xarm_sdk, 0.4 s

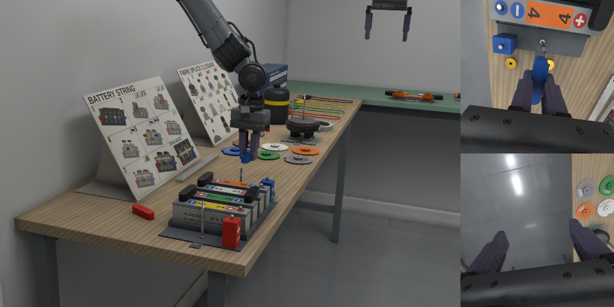R 320 19 423, 0 0 -100, 0 100 0, 94. L -27 311 118, 0 0 -100, 4 100 0, 19. Base. Camera -1301 -91 516, 90 32 -29, 34 -94 3
right.set_servo_cartesian([319.8, 18.7, 422.8, -180.0, 0.0, -180.0])
right.set_gripper_position(850)
left.set_servo_cartesian([-27.1, 311.4, 118.0, 179.8, -0.3, 177.7])
left.set_gripper_position(172)
base.move(0.0, 0.0, 0.0)

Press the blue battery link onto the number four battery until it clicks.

right.set_servo_cartesian([319.7, 18.4, 422.6, -180.0, 0.0, -180.0])
left.set_servo_cartesian([-82.8, 251.6, 108.6, 179.8, -0.3, 180.1])
left.set_gripper_position(0)
base.move(-0.1, 0.1, 0.0)
